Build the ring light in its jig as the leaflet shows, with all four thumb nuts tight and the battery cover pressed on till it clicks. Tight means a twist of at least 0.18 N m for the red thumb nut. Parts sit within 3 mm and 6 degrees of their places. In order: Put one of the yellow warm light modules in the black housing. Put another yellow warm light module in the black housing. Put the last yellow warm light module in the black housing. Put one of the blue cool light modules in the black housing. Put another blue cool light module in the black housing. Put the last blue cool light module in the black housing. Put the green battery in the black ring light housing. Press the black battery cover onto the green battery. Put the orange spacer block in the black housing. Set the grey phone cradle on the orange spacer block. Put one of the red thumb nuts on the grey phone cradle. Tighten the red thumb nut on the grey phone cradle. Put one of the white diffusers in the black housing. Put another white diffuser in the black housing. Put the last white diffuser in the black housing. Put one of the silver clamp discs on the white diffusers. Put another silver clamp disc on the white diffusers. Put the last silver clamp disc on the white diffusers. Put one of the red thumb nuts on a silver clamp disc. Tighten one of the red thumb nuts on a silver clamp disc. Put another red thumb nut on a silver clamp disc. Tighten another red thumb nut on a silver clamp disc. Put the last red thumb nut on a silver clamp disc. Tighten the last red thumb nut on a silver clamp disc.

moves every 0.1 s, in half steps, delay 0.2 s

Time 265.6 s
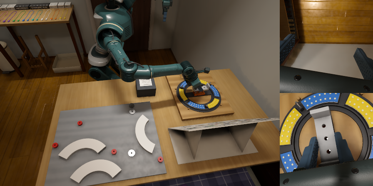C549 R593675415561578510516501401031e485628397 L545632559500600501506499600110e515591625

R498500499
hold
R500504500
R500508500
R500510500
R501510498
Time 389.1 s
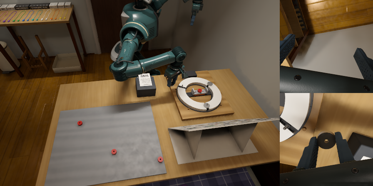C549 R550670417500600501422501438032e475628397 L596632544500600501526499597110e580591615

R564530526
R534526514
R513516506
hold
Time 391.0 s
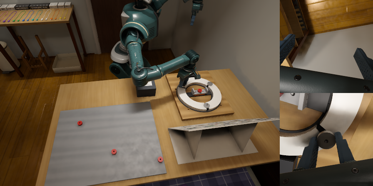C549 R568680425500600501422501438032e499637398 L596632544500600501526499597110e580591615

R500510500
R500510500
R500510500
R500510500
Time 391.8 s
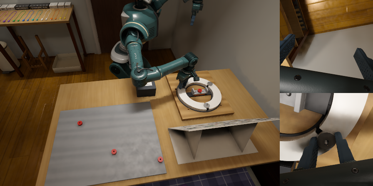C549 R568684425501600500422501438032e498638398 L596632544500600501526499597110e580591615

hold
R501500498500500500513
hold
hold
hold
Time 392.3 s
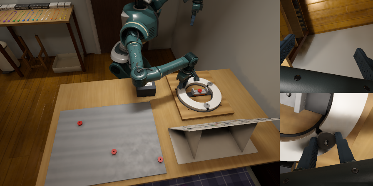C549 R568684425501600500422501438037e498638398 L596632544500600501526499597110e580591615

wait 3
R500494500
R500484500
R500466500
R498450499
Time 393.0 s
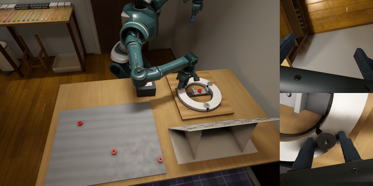C549 R568684425501600500422501438045e498638398 L596632544500600501526499597110e580591615

R489456488498502499500
R473476471498504499500
R452492449498508499500
R432498427497512498500
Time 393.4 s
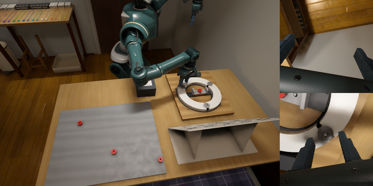C549 R567675424501600500421501438045e498636397 L596632544500600501526499597110e580591615

R418500416498516496500
R412500410495516497500
R413500408495516497500
R412498407497516498500
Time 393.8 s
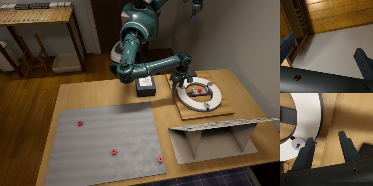C549 R554674409503600498416502445045e478629397 L596632544500600501526499597110e580591615

R410498406494516499500e418466534
R410500406494516499500e428472536
R413500406495516497500
R412500407494516499500
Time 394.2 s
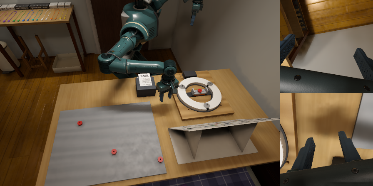C549 R534674388505600493410501456045e457620403 L596632544500600501526499597110e580591616

R413498408494516499500
R412500407494516499500
R412500407494516499500e479500515
R413500408494516499500
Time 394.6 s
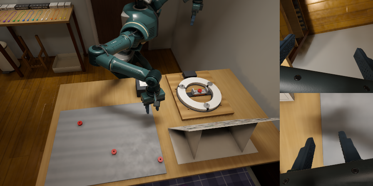C549 R515673367506599488406502467045e446614410 L596632544500600501526499597110e580591616

R412500407493518500500
R413498408494516501500
R414498407496516500500
R416500408493516500500e524518480
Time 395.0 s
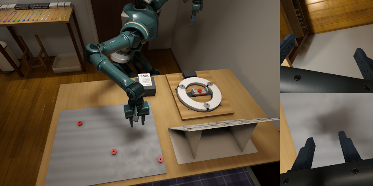C549 R495673346505598483402501479045e443614412 L596632544500600501526499597110e580592615

R422508416493512500500e529526476
R436516429496508500500
R458522450496504500500
R479522473
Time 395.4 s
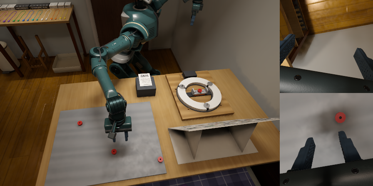C549 R476674326503598479400501490045e448618408 L596632544500600501526499597110e580592615

R494514487
hold
R503500499499500502500
R500500500
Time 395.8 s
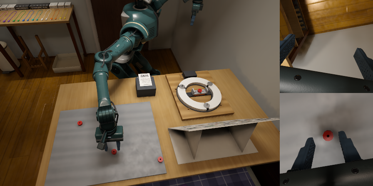C549 R470678318503597477400501492045e454621405 L596632544500600501526499597110e580591616

R500500500500500500494
R502504501
R502510501
R500524504
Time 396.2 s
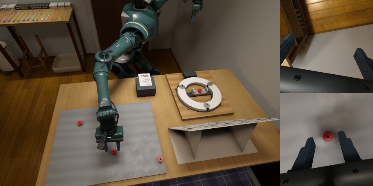C549 R470678318503597477400501492039e454621405 L596632544500600501526499597110e580591615

R499540509500502500500
R500548507
R501548503
R500540500
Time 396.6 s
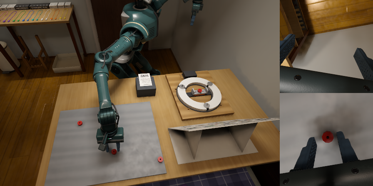C549 R470683319503597477400501493039e453621405 L596632544500600501526499597110e580591615

R500524500
R500510500
hold
hold
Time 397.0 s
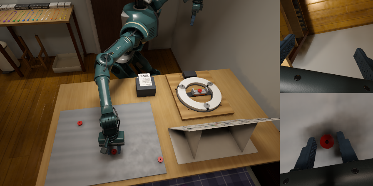C549 R470692320503597477400501493039e454623405 L596632544500600501526499597110e580591615

R500500500498500499461
hold
R497500501500500500500
R500500500
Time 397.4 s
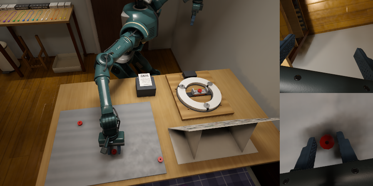C549 R470692320503597476400501493033e454623405 L596632544500600501526499597110e580591615

hold
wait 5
R500498500
R500492500
R499478502
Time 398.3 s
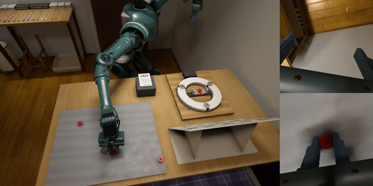C549 R470692320503597476400501493023e454623405 L596632544500600501526499597110e580591615

R501452503
R510432506
R528428515500498500500e485484509
R550436526e484486511
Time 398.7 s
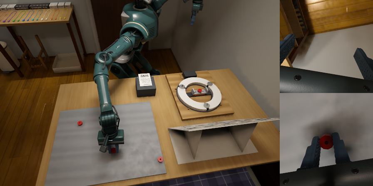C549 R470686320503597476400501493023e452621406 L596632544500600501526499597110e580591615

R577458539500496500500e489488507
R599480550502494501500
R605496554502492501500
R611502557501492498500
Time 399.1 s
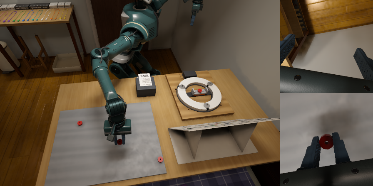C549 R481673326503597476400501491023e449617408 L596632544500600501526499597110e580592615

R612502555501494498500
R612500555501494498500
R613500556500492500500
R612500555500492500500
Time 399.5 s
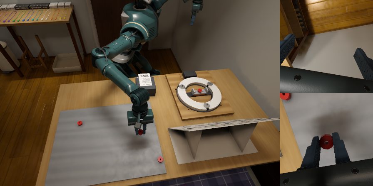C549 R505672338504597477401501486023e452616407 L596632544500600501526499597110e580592615

R611502557503494499500
R611502557501494498500
R613500556500492500500
R612500555500492500500
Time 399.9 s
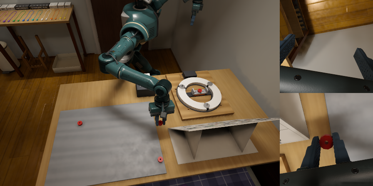C549 R529672351506597478402501481023e461621402 L596632544500600501526499597110e580592615

R612500555500494500500
R611500557500494500500e592534489
R611500557500494500500e596524496
R610498554498492499500
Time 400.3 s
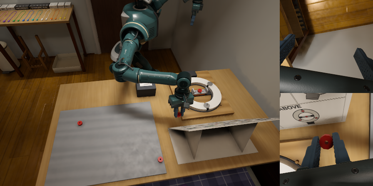C549 R554673364507597479403501476023e479630397 L596632544500600501526499597110e580592615

R612500555498492499500
R607500555500494500500
R601500553500494500500
R586500544
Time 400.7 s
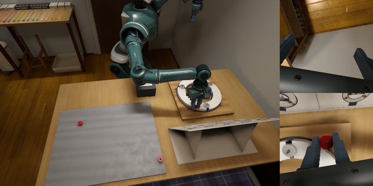C549 R579673377508597479404501471023e501635398 L596632544500600501526499597110e580592615

R558502529
R533504516
R515510507
R503512502
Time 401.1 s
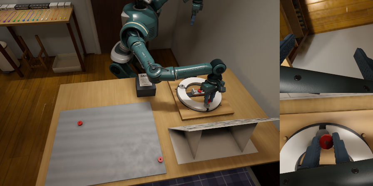C549 R597673387508598479405501468023e519637403 L596632544500600501526499597110e580592615

R500510500
hold
hold
hold
